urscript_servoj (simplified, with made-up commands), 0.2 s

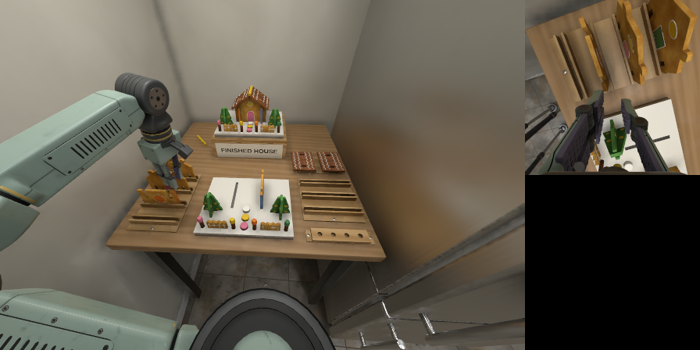R joints -89 108 74 106 75 100 90, 619 266 138, 4 11 -99, 94 -35 0, 24. Torso joints 619. Base. Head 0 43. Camera 239 0 504, 73 0 -68, 0 -100 0
servoj([-1.5468, 1.8875, 1.2934, 1.8432, 1.3042, 1.7372, 1.5770])
rq_move(204)
set_torso([0.619])
set_base([0.000, 0.000, 0.0000])
set_head([-0.0002, 0.7508])

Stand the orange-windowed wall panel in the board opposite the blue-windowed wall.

servoj([-1.5657, 1.9025, 1.3442, 1.7577, 1.3242, 1.7351, 1.4571])
set_torso([0.618])
